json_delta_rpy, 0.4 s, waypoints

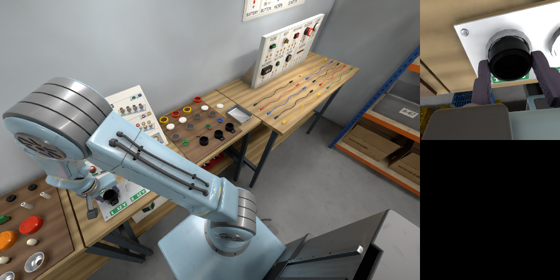R 434 294 845, -1 0 -100, 1 -100 0, 46. Base. Camera -2 135 1467, 49 -41 -77, -65 -76 0

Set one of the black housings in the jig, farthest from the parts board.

{"arm": {"position": {"x": 0.2, "y": 0.2, "z": -8.2}, "grip": 0.55}, "base": {"forward": -0.1, "left": 0.2, "turn_left": 0.0}}
